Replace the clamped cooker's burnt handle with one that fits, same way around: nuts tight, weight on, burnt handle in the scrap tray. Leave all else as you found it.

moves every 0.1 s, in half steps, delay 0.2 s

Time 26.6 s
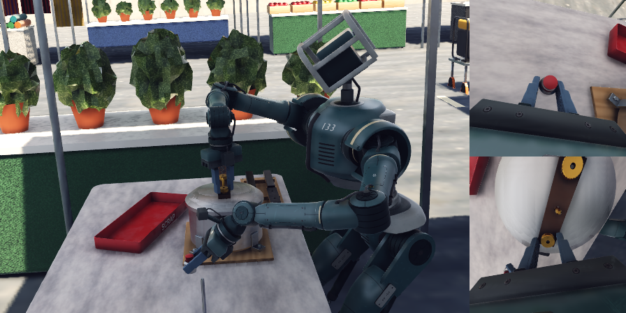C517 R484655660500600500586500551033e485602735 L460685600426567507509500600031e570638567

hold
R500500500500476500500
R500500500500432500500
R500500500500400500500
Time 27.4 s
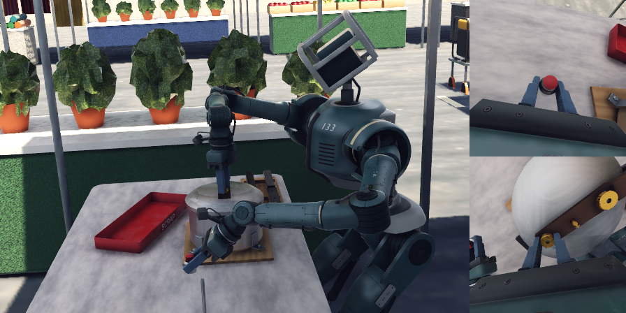C517 R484655660500600500529500596024e484605734 L460684600426567507509500600031e570638567

R499500498497388499500
R499500498499388498500
R499500498499388498500
R499500498497388499500
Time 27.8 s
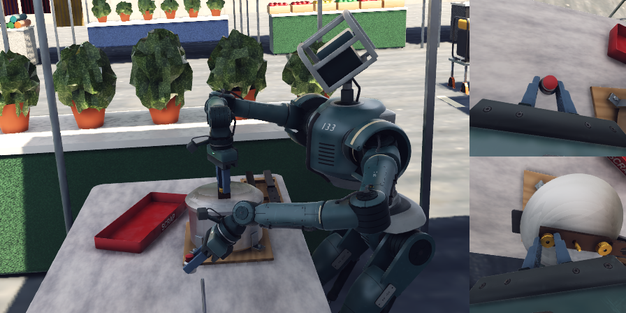C517 R484655660500600501448499586024e483609734 L460685600426567507509500600031e570638567

R499500498497388499500
R501498497498386497500
R501498497498386497500
R501498497498388497500
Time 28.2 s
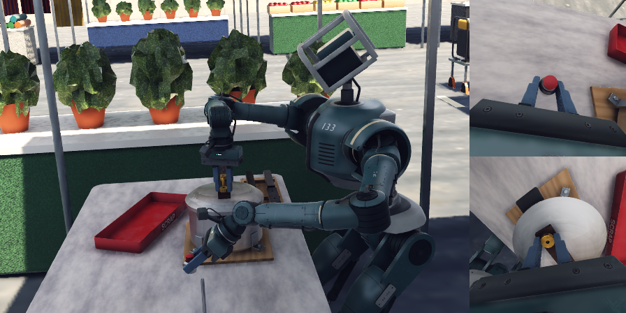C517 R484655660499600501402499519024e482612734 L460685600426567507509500600031e570638567

R501498497499388498500
R501498497499386498500
R501498497498386497500
R501498497498388497500
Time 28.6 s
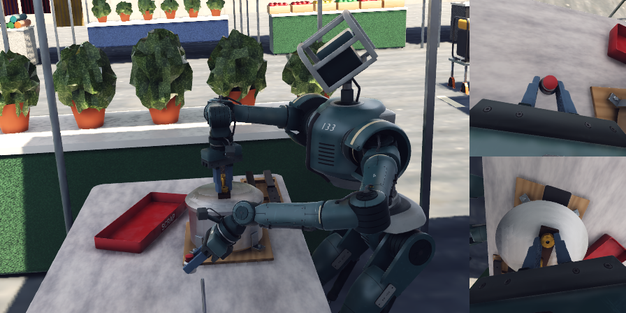C517 R484655660499600501420500440024e482614733 L460685600426567507509500600031e570638567

R501498497499388498500
R501498497499386498500e503488501
R501498497499388498500 Le497492499
R501498497499388498500e502494499 L500498500
